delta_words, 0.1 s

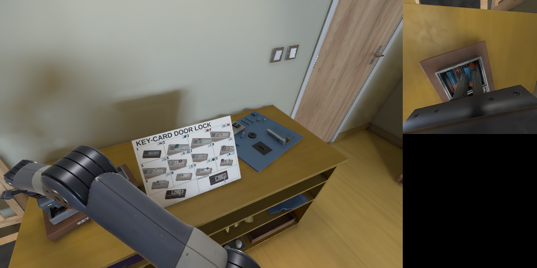R -535 654 388, -15 97 19, -61 -24 76, 13. Base. Camera 734, 0 64 77, 100 0 0

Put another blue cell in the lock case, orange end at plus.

R down 6 close 6 B500500500
